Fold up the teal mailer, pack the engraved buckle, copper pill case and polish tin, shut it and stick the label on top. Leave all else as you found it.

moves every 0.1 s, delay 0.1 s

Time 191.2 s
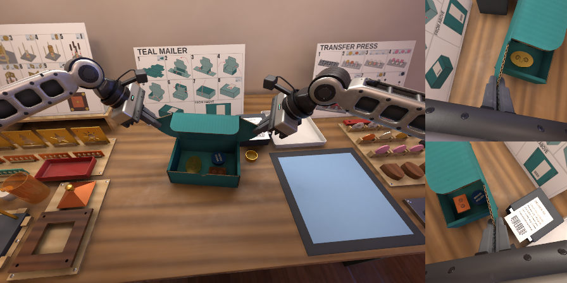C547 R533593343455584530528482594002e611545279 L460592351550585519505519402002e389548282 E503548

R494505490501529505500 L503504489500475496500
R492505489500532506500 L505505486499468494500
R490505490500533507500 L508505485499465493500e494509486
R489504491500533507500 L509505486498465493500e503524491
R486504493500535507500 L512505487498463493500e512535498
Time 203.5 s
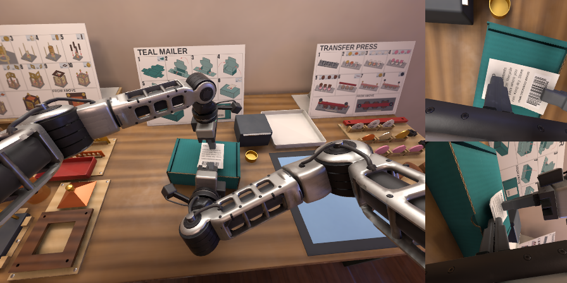C547 R499609324509537592503407537000e561568295 L501612344514599499490501400000e433556306 E503548

hold
R500499500
R500497499500500500510
R500497498
R499498495
R499498488e495501500
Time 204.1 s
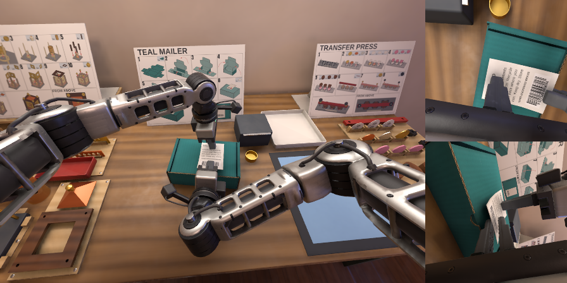C547 R499608324509537592503407537010e561567295 L501612344514599499490501400000e433556306 E503548

R500498481499500500500e495502499 Le499499500
R509495480496500501500
R522493482491501501503e525505495 L500504500
R541490489484501501500 L499497499
R557487496479500502506 L499489496
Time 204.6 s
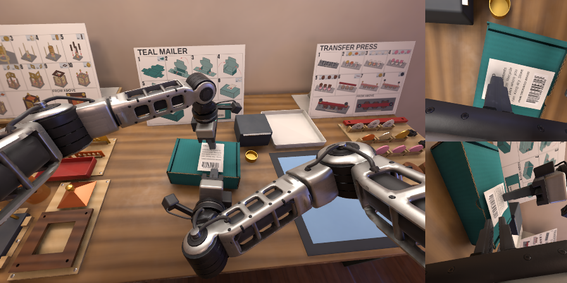C547 R504606314508544589504410544013e564569294 L501612344514599499490501400000e433555306 E503548

R562481501477500502500 L499483486501500504500
R563478503476500502519 L498486475501500508515
R561476505476500502500 L497493471500499509500
R556476506478500501523e560453462 L497500474500500508522
R542481505483500501500 L499510484500500505500
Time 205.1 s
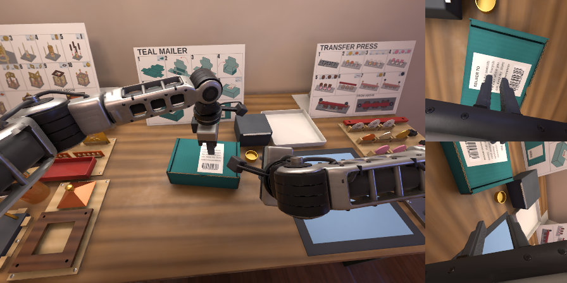C547 R540594314506581559507441580052e611546278 L500606333503600500491500400027e431552306 E503548

R527488504489501501508 L500518495500500502500
R513494502494501501500 L500518500
L499513500
R500500500 L500507500
hold
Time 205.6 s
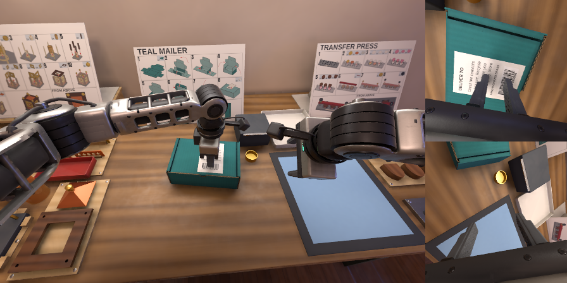C547 R550589316504588546508453588070e617541272 L500612330500600501491501400027e432555306 E503548

hold
hold
L500494499e499494502
L498482499
L486471499502497499500
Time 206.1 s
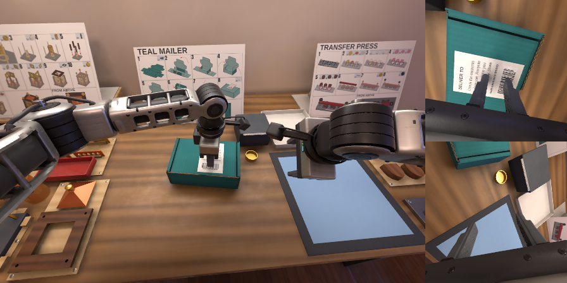C547 R550589315505588546508453588070e617541271 L499608330500600501491501400027e431553306 E503548

L471469497505495497506
R500500500 L453474496507492495500
L440479495509490494513
L435481493510489494500
L435481493510489495511
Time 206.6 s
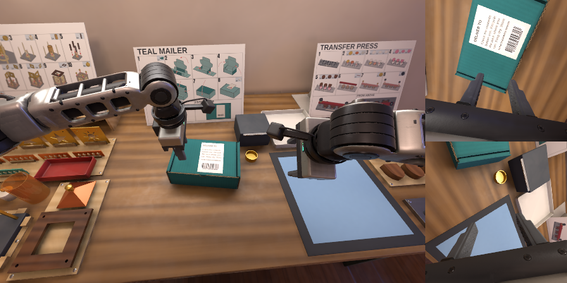C547 R550589315504588546508453588070e618541271 L473594328508598517508516402044e401547294 E503548

L437482494510489495500
R500500500 L440483494509490495511
L454487495507493496500
L471492497505495498504
L486497499502497499500
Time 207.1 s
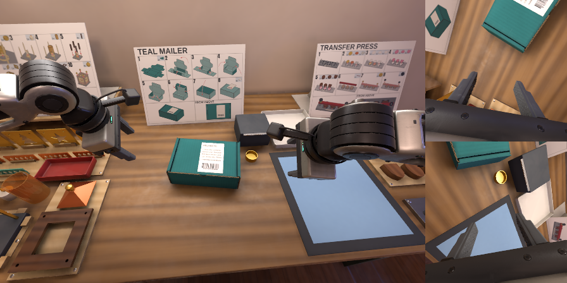C547 R550589316505588546508453588070e618541272 L446587325512594533524529407070e380541271 E503548

hold
hold
hold
hold
hold
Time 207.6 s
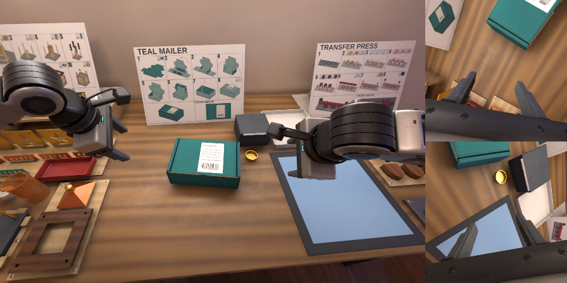C547 R550589315505588546508453588070e617541271 L444586325512593534526530408070e378539266 E503548

hold
hold
hold
hold
